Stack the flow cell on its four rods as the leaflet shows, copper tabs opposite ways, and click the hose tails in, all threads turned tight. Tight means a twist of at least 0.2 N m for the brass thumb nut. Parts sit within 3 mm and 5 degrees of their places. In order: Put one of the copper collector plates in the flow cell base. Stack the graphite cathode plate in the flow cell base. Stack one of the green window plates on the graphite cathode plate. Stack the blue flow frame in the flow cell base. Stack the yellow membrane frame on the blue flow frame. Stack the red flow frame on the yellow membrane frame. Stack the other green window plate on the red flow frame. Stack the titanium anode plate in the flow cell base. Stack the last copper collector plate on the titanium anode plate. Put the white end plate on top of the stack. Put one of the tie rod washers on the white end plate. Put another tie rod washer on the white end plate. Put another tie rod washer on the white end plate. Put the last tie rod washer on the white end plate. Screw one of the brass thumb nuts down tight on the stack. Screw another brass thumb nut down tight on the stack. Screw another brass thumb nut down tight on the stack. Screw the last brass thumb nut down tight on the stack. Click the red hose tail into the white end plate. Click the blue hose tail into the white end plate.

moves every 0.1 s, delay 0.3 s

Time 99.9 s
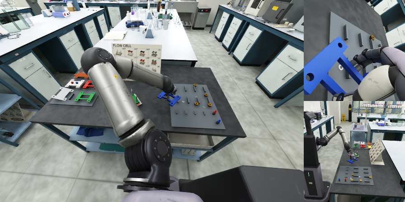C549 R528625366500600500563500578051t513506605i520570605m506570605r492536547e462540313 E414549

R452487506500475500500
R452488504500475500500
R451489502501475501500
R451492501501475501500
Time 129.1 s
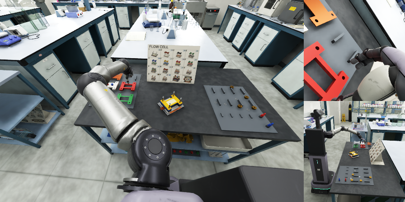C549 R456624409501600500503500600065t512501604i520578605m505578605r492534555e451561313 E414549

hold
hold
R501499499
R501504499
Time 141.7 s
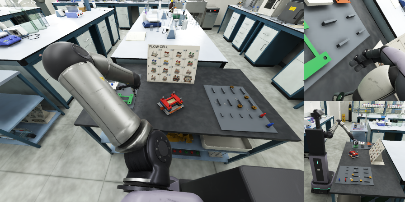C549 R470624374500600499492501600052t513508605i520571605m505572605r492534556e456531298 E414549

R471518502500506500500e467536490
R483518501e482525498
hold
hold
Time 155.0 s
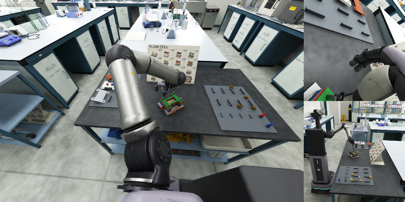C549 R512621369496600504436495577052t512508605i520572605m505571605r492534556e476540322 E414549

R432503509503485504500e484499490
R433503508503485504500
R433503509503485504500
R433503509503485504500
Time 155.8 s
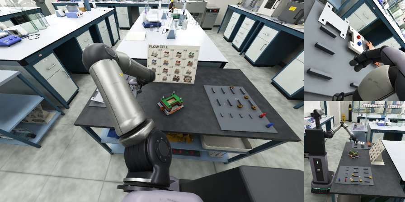C549 R467623376486599507414484549052t512507605i520572605m505571605r492534556e465537314 E414549

R432502509502485505500
R433503509502485505500
R434503509502486505500
R436504509502486505500e493534511
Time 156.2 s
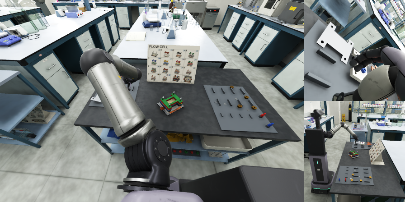C549 R444624379480598507408479533052t512507605i520572605m505571605r492534556e462541314 E414549

R440506509501487505500
R452512506501490504500
R467516504
R483513502
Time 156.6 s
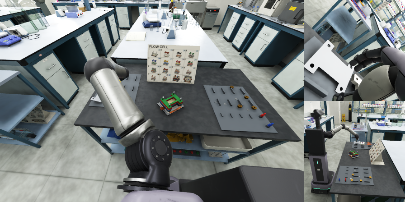C549 R421626382474596504405473517052t512507605i520572605m505571605r492534556e460549317 E414549

R493507500501499501500
hold
hold
R501499499500500500500
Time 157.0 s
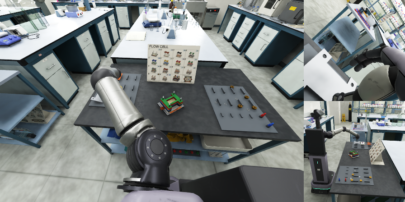C549 R408630384471596502405471508052t512507605i520572605m505571605r492534556e459560320 E414549

hold
hold
hold
hold
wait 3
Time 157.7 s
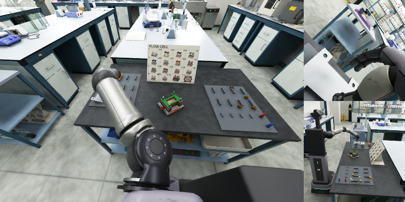C549 R407631384470595502405470507052t512507605i520572605m505571605r492534556e459561321 E414549

R498507499
R496515500
R494520500
R494520500
R494519500
R495517500
R497512499
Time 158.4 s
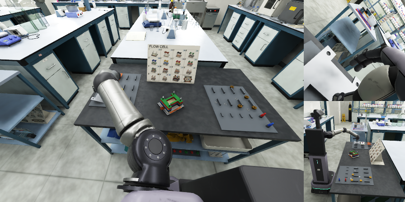C549 R406635384470595502405470507052t512507605i520572605m505571605r492534556e459565321 E414549

hold
R500501499
hold
hold
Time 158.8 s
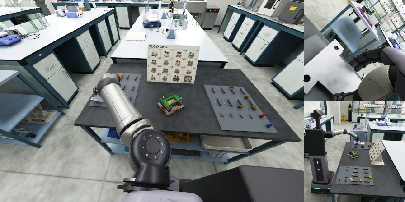C549 R404641384470596502405470507052t512507605i520572605m505571605r492534556e459571322 E414549

hold
hold
R500500499
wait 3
Ri500495500m500496500
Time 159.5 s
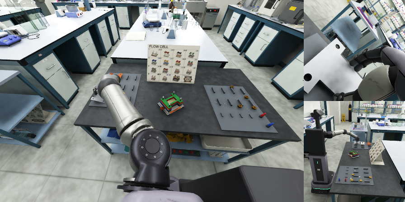C549 R404642384470595502405470507052t513507605i520572605m505571605r492534556e459572322 E414549

Rm500495500
Ri500495500m500498500
Rt500505500i500499500r500500499
Rt501510500m500499500r500500498
Rr500500497
Ri500497500m500497500
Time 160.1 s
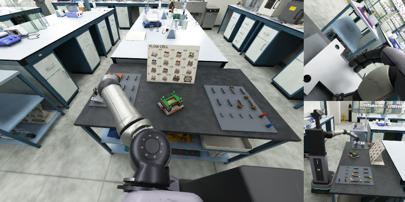C549 R404642385470595502405470507050t512506605i520569605m506569605r492534556e459572323 E414549

Rt500507499i500496500m500496499r500500498
Rt500507499i500494500m500494499r500501498
Rt500508499i500495500
Rt500510499i500495500m500494500r500501498
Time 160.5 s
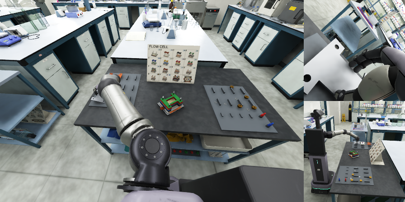C549 R404641385470595502405470507043t513513605i520568605m506568605r492534553e459572323 E414549

Rt501511498i500495499m500493499r500501498
Rt501512498
Rt501513498i499495499m499493498r500500498
Rt501515498i499494499m499492498r500500498
R500498499
R500494499t501517497i500493499m500491498r500501498
R500489499
R500485498
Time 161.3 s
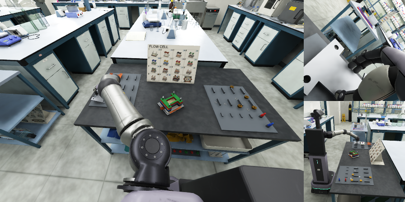C549 R404641385470595502405470507041t512512604i520565605m505567605r492535549e459572323 E414549

R501483498
R503483498
R506484498e498487496
R510484497500502500500
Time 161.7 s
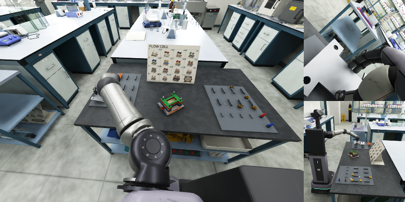C549 R404639384470595502405470508041t512512604i520565605m506567605r492536547e459569322 E414549

R520485495500504499500
R534486493500508498500
R548487491500510496500
R559487489499512496500e506460489
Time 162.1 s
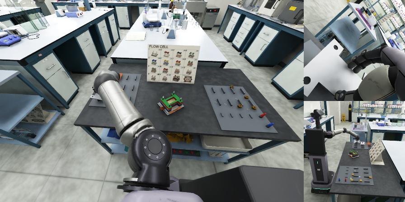C549 R406634384470595502405470508041t512512604i520565605m506567605r492536547e459565321 E414549

R565487488499513495500e507464489
R568487488498514495500e507468489
R568487488498514495500e509472491
R568487488498514496500e509476492
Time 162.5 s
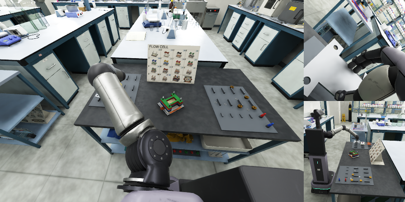C549 R419630382474596505405473518041t512512604i520565605m506567605r492536547e460552318 E414549

R568487488498514496500e509480493
R568487488498514495500e509484495
R568487488498514495500e509487496
R568487488498514495500e509490499
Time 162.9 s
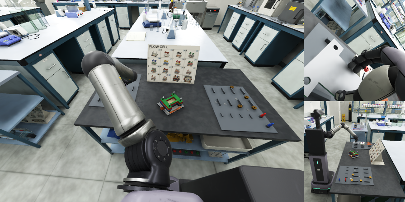C549 R442627379480598507408478533041t512512604i520565605m506567605r492536547e462542315 E414549

R568487488498514496500e510493501
R568488489497514496500
R567488489497514496500
R567488489497514496500
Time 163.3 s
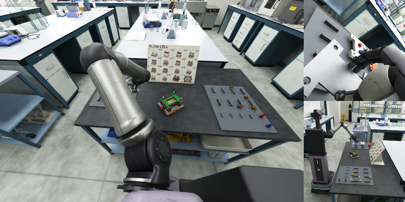C549 R465622375486599508414483549041t512512604i520565605m506567605r492536547e465536313 E414549

R567489489497514496500
R568491488497514496500
R568494488497514496500e519510517
R568497488496514497500e521514519
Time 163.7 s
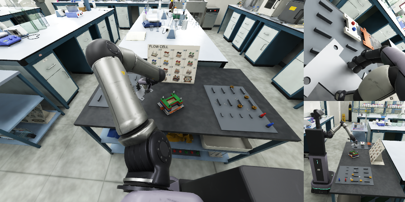C549 R488619372491599507423489562041t512512604i520565605m506567605r492536547e469534314 E414549

R567499489496514497500
R566499489496514497500
R559502490497512497500
R546508492498510497500
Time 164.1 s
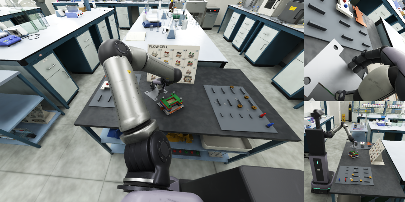C549 R511617368496600504433494574041t512512604i520565605m506567605r492536547e476537319 E414549

R530510494
R515507497
R505503498
hold
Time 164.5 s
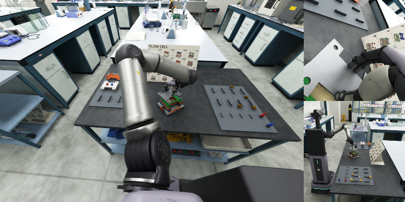C549 R531618365499600501445499583041t512512604i520565605m506567605r492536547e484542325 E414549

R499499499500501500500
hold
hold
R498503500500502500500
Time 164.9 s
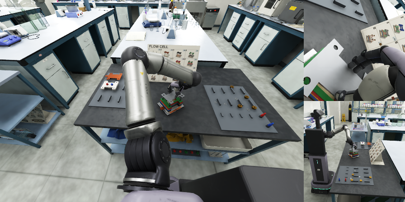C549 R535620365500600500447500585041t512512604i520565605m506567605r492536547e487544327 E414549

R498507500501504500500
R498507500501504500500
hold
hold
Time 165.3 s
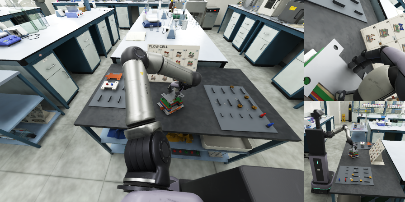C549 R535620365500600500448500585041t512512604i520565605m506567605r492536547e487544327 E414549

hold
hold
hold
hold
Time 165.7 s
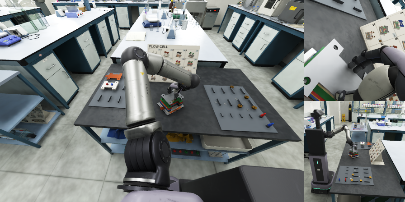C549 R535622365500600501451499587041t512512604i520565605m506567605r492536547e487544327 E414549

hold
hold
R498499499
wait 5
R500499499
R500500499
hold
R500501500
R499501500
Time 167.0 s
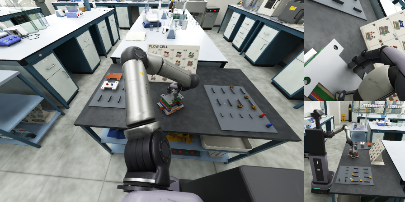C549 R534622365500600501451499587041t512512604i520565605m506567605r492536547e486544327 E414549

R499501499
R499501499
hold
hold
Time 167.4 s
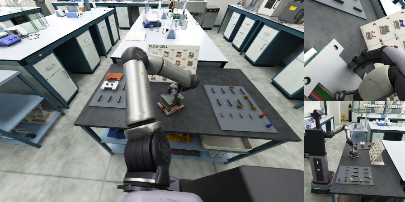C549 R534623365500600501451499587041t512512604i520565605m506567605r492536547e487544327 E414549

hold
R499506499
R499513499
R499517499
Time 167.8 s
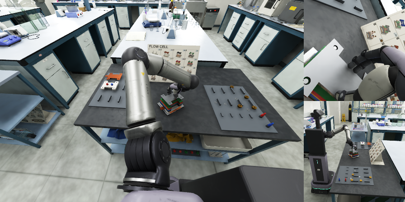C549 R534624365500600501451499587041t512512604i520565605m506567605r492536547e487544327 E414549

R499516499
R499511498
R500507499
hold
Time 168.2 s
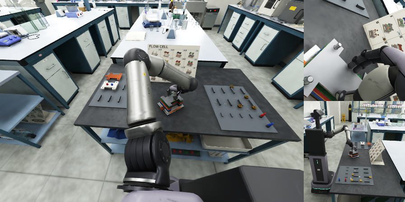C549 R534628365500600501451499587041t512512604i520565605m506567605r492536547e488546328 E414549

hold
R499500499t502511499i499497500m499495499r500499502
Rt501501500i500504500m499501500r500498505
Rt501494500i500508500m500506500r500499506
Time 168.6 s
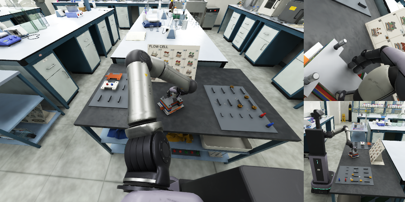C549 R534631365500600501451499587041t512512604i520565605m506567605r492536547e489547329 E414549

Rt501492500i500509500m500507500r500500505
R499499499t501491500r500499504
Rt500496500m500502500r500499503
hold
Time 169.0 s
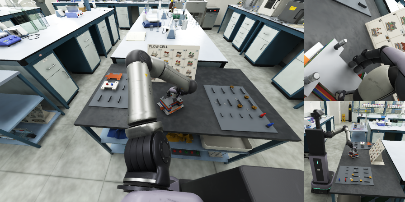C549 R534631365500600501451499587047t512511605i520569605m505570605r492534552e489547329 E414549

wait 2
R497483500t500503500i500498500m500499500
R491469503500501500500t500509500i500496500m500496500r500500499
R474466511500504500500t500504500i500498500m500498500r500500499
R456475519500508500500t500509499i500495500m500495499r500500498
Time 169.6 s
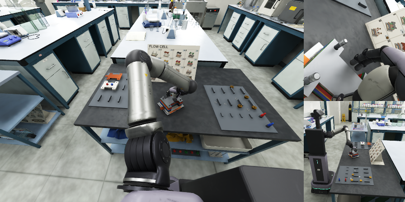C549 R534631365500600501451499587057t513505605i520574605m505574605r492534556e489547329 E414549

R442486526500511500500t500497500i500501500m500501500r500500501
R436493529500512500500t500496500i500501500m500501500r500500501
R434497529500512500500
R434499529500512500500e465496479
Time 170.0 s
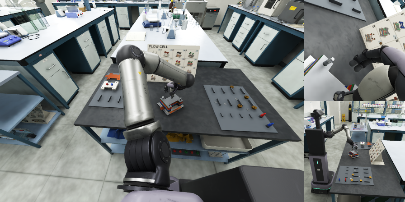C549 R528622368500600501454499589047t513511604i520571605m505571605r492534555e482541324 E414549

R434500530500511500500e467501482
R434502530500511500500
R434505530501511500500
R434508529501512500500
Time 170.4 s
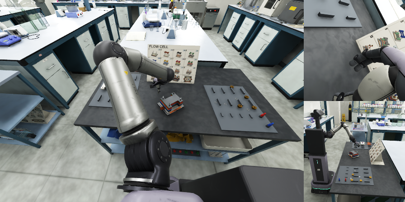C549 R506621378500600500467500595052t513508605i520571605m505572605r492534555e470536316 E414549

R435509529501512500500
R435510529501512500500e476525497
R435510530501511500500e473536498
R435510530501511501500e471547498
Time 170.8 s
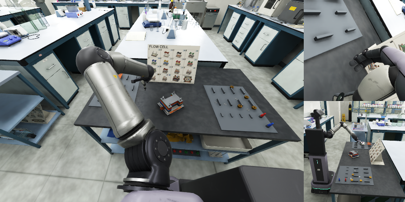C549 R485623389500600500480500598052t513507604i520572605m505572605r492534555e461539312 E414549

R436510530501512501500e473557499
R438510528500512501500e481560503
R447509523500510501500e490554504
R459508517500508501500e499542507
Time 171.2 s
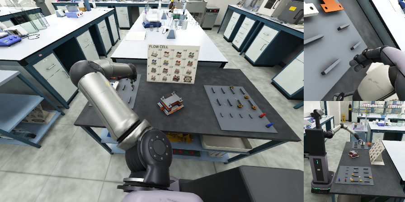C549 R463626399501600500493500600052t513507604i520572605m505572605r492534555e452549310 E414549

R476505509
R488501504
hold
hold
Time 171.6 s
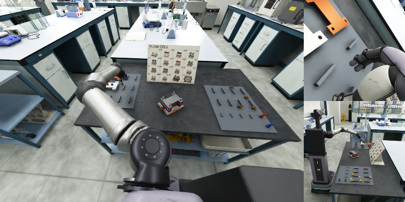C549 R445630407501600500505500600052t513507604i520572605m505572605r492534555e447568311 E414549

hold
R501499499
B502497500
B509489500
B519479500
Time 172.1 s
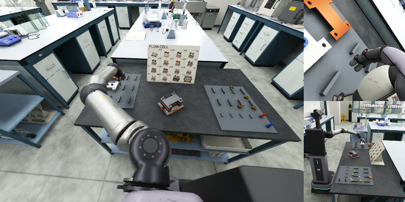C549 R441630409500600500507500600052t513507604i520572605m505572605r492534555e448570312 E414549

B528469500
B535461500
B539457499
B539456499
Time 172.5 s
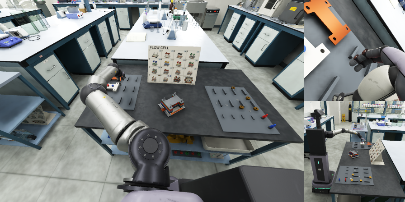C549 R441629409499600500507500600052t513507604i520572605m505572605r492534555e447571314 E414549

B537458500
B532464500
B525472500
B516482500
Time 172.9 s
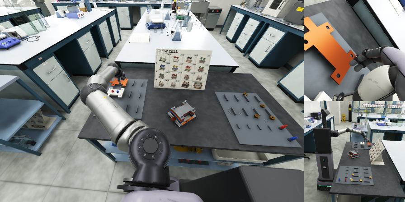C549 R442631409500600500507500600052t513507604i520572605m505572605r492534555e448570312 E414549

hold
hold
R503498497 B500500500
R503507498
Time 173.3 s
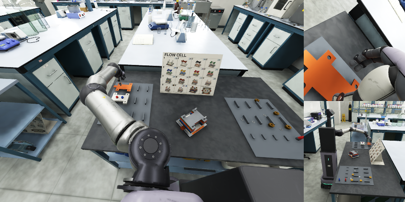C550 R442631408500600500507500600052t513507604i520572605m505572605r492534555e448570311 E414549

R503518500
R504522499
R504520497
R503519497
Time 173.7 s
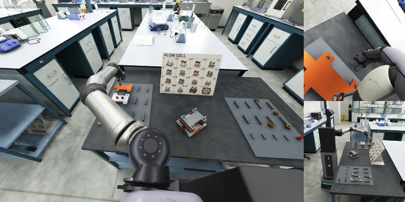C549 R441631409500600500506500600052t513507604i520572605m505572605r492534555e447570313 E414549

R501518499
R500513499
R500506499
hold
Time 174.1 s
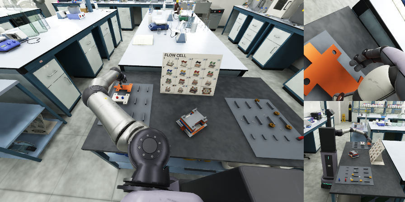C549 R443638408500600500507500600052t513507604i520572605m505572605r492534555e448573313 E414549

hold
hold
hold
R501499499
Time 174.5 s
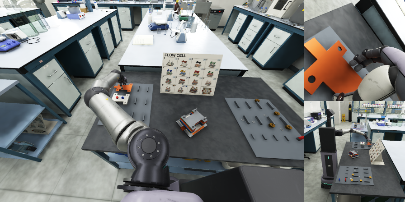C549 R443641408500600500507500600052t513507604i520572605m505572605r492534555e449575313 E414549

hold
hold
hold
R500500499500501500500
R499500500
R498500500
R499500500
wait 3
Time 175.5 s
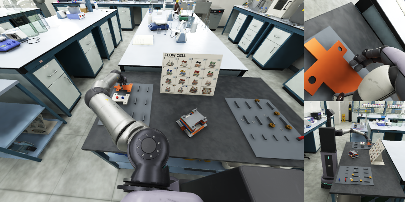C549 R443642408500600500507500600052t513507604i520572605m505572605r492534555e449576314 E414549

Rt500505500i500495500m500495500
hold
Rt500505500i500499500m499500500
Rt500505500i500502500m500502500
hold
Rt500504500
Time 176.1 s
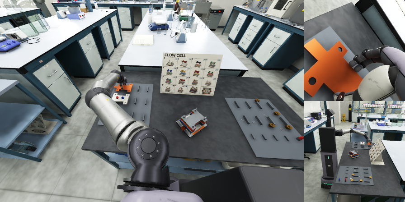C549 R442642409500600500507500600047t513510605i520569605m505570605r492534555e449576314 E414549

Rt500504500
Rt500504500
Rt500504500
Rt500504500
Ri500498500m500498500
Rt501511498i500494500m500494499r500500498
Rt501518495i499490499m500490498
Rt502520495i499491499r500500497
hold
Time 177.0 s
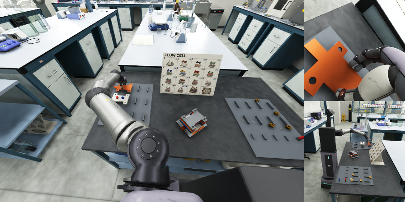C549 R442642409500600500507500600043t513515605i520570605m505571605r492534555e449576314 E414549

Rr500500498
Rr500500498
Rr500500498
hold
Rr500500498
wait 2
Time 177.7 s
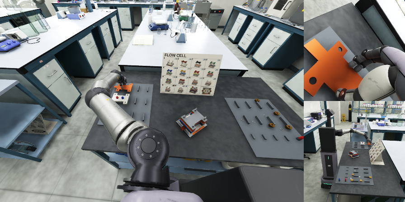C549 R442642409500600500508500600041t512515605i520568605m505570605r492534550e449576314 E414549

R501490499r500501498
R503480498500501500500
R510474493500505500500
R518474486500511500500e488485485
R528479480500516500500r500501499e485489481
R535484476500520500500
